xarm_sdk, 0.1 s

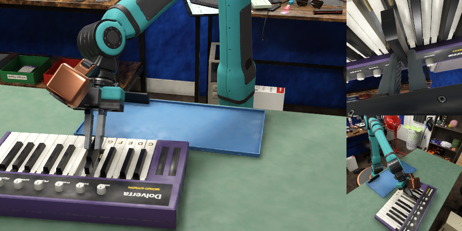R 764 -138 91, 58 14 -80, -23 97 1, 11. Camera 1556 345 660, -82 -31 -48, -35 94 -1
arm.set_servo_cartesian([764.3, -138.2, 91.0, 179.3, 36.6, -167.2])
arm.set_gripper_position(85)

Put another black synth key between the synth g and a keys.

arm.set_servo_cartesian([763.4, -138.1, 95.2, 179.3, 36.6, -167.2])
arm.set_gripper_position(1)
